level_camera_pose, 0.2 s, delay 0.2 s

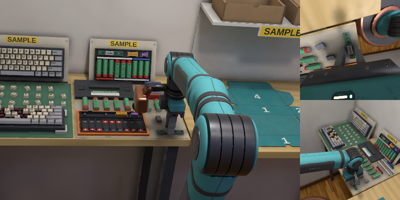R 173 893 1340, 0 100 0, 16 0 -99, 28. Camera 917, 6 51 86, 99 -12 0
R543723585500600500516500401028

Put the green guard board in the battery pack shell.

R543723585500600500516500401000
